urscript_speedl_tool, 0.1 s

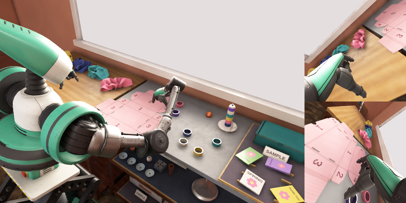R 52 715 1015, 9 98 16, -73 -4 68, 72, tips 15 -12 123, 16 105 124, 6 43 74, -10 40 66, -22 39 60. L -495 669 1179, 0 100 0, -63 0 -78, 72, tips 15 12 123, 16 -105 124, 6 -44 75, -10 -40 67, -22 -39 60. Base. Camera 1590, 0 56 83, 100 0 0

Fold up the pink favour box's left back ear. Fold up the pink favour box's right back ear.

speedl(in_tool([0.061, -0.071, -0.002, -0.05, 0.37, -0.12]), a=5) # right
rq_move(65) # right
set_thumb([0.000, 0.000, 0.000]) # right
set_index([0.000, 0.000, 0.000]) # right
set_middle([0.000, 0.000, 0.000]) # right
set_ring([0.000, 0.000, 0.000]) # right
set_little([0.000, 0.000, 0.000]) # right
speedl(in_tool([0.000, 0.000, 0.000, 0.00, 0.00, 0.00]), a=5) # left
rq_move(65) # left
set_thumb([0.000, 0.000, 0.000]) # left
set_index([0.000, 0.000, 0.000]) # left
set_middle([0.000, 0.000, 0.000]) # left
set_ring([0.000, 0.000, 0.000]) # left
set_little([0.000, 0.000, 0.000]) # left
set_base([0.000, 0.000, 0.00])
